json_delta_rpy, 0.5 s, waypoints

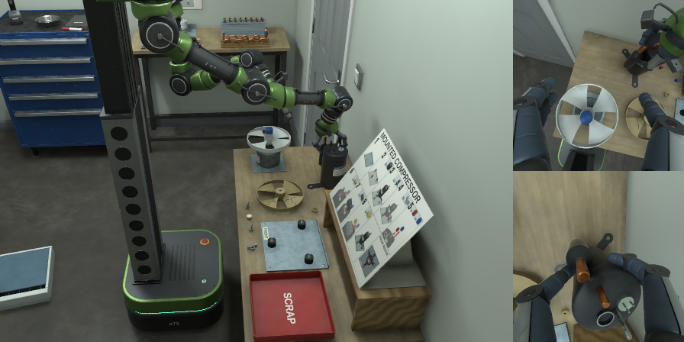R 702 -98 968, 26 11 -96, 96 4 27, 57, tips 0 -39 145, 12 21 144, -12 49 147. L 519 14 1100, 52 8 -85, 16 -99 0, 120, tips 0 69 146, 12 -68 147, -12 -68 147. Base. Camera 271 -1675 2017, 7 81 -59, 100 -8 1

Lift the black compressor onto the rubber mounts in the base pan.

{"right": {"position": {"x": 1.9, "y": -0.4, "z": 0.7}, "rotation": {"roll": 0.6, "pitch": -0.3, "yaw": -4.5}, "grip": 0.33, "thumb": {"thumb_x": 0.0, "thumb_y": 17.4, "thumb_z": -2.0}, "index": {"index_x": 0.0, "index_y": 0.6, "index_z": 0.1}, "middle": {"middle_x": 0.0, "middle_y": -32.2, "middle_z": -5.0}}, "left": {"position": {"x": -0.4, "y": -0.3, "z": 0.2}, "rotation": {"roll": 0.1, "pitch": 0.0, "yaw": 0.0}, "thumb": {"thumb_x": 0.0, "thumb_y": 0.1, "thumb_z": 0.0}, "index": {"index_x": 0.0, "index_y": -0.1, "index_z": -0.1}, "middle": {"middle_x": 0.0, "middle_y": -0.1, "middle_z": -0.1}}}
